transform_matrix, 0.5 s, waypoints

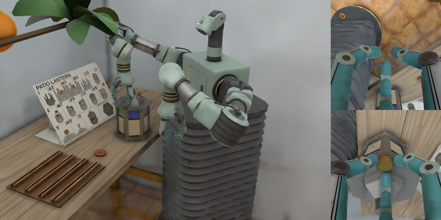R 378 -155 196, 0 0 -100, 31 -95 0, 30, tips 0 -23 147, 20 12 147, -20 11 147. L 337 235 209, 0 0 -100, 90 44 0, 19, tips 0 18 146, 15 -9 146, -14 -9 147. Base. Camera 831 1256 854, -38 -82 -43, -91 41 1
right matrix: 0.951 0.310 0.001 0.378 0.310 -0.951 0.000 -0.155 0.001 0.000 -1.000 0.196; gripper: 0.030; thumb: 0.000 -0.023 0.147; index: 0.020 0.012 0.147; middle: -0.020 0.011 0.147
left matrix: -0.441 0.898 0.000 0.337 0.898 0.441 -0.005 0.235 -0.004 -0.002 -1.000 0.209; gripper: 0.019; thumb: 0.000 0.018 0.146; index: 0.015 -0.009 0.146; middle: -0.014 -0.009 0.147
base: 0.000 0.000 0.000

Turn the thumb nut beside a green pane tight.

right matrix: -0.080 0.997 0.001 0.378 0.997 0.080 0.000 -0.155 0.000 0.001 -1.000 0.193; gripper: 0.020; thumb: 0.000 -0.018 0.147; index: 0.015 0.009 0.147; middle: -0.015 0.008 0.147
left middle: -0.014 -0.008 0.146
